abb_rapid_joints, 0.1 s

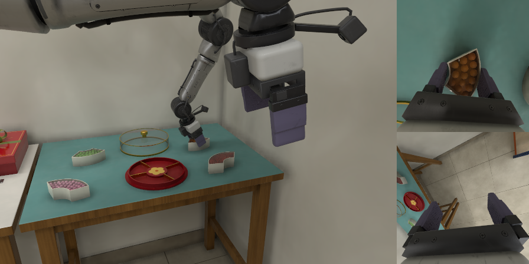R joints 50 21 -61 83 -121 82 -2, 558 -62 1199, 5 26 -96, 79 -60 -12, 94. L joints -1 45 -108 68 -19 -53 13, -48 465 838, 14 42 -90, 95 -32 0, 61. Torso joints 718. Base. Camera 736 -409 1317, -62 70 -35, 74 67 1
T_ROB_R: MoveAbsJ [49.5,20.9,-60.8,83.2,-121.2,82.1,-1.7], vmax, fine, tool0;
T_ROB_R: g_MoveTo 94.0;
T_ROB_L: MoveAbsJ [-1.3,45.4,-108.0,68.4,-19.0,-53.5,12.8], vmax, fine, tool0;
T_ROB_L: g_MoveTo 61.4;
Set_torso [718.0];
Set_base [0.0,0.0,0.0];

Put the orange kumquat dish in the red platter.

T_ROB_L: MoveAbsJ [-1.3,45.9,-107.5,69.2,-18.1,-53.6,13.0], vmax, fine, tool0;
T_ROB_L: g_MoveTo 57.0;
Set_base [-0.1,-0.2,0.0];
